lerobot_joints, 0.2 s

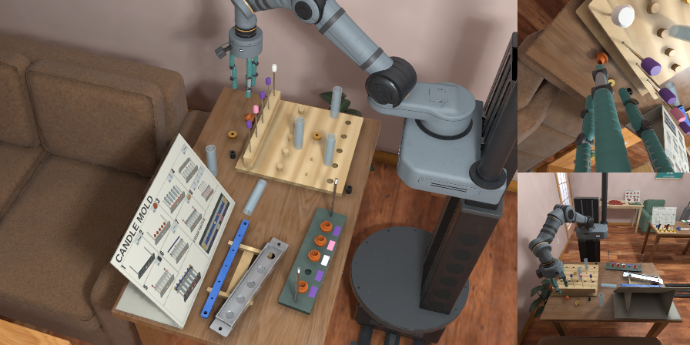R joints -3 24 53 68 -13 71 46, 654 -131 153, 0 10 -99, -100 0 0, 53. Torso joints 797. Base. Camera 241 1234 1498, 16 -60 -78, -97 -25 -1
{"j1.pos": -3.1, "j2.pos": 24.3, "j3.pos": 53.2, "j4.pos": 68.3, "j5.pos": -13.3, "j6.pos": 71.2, "j7.pos": 45.6, "grip.pos": 42, "t1.pos": 797.4, "forward.pos": 0.0, "left.pos": 0.0, "turn_left.pos": 0.0}

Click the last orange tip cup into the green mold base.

{"j1.pos": -4.7, "j2.pos": 26.3, "j3.pos": 57.9, "j4.pos": 70.2, "j5.pos": -10.3, "j6.pos": 62.7, "j7.pos": 47.2, "grip.pos": 42, "t1.pos": 797.5, "forward.pos": 0.1, "left.pos": 0.0, "turn_left.pos": 0.0}
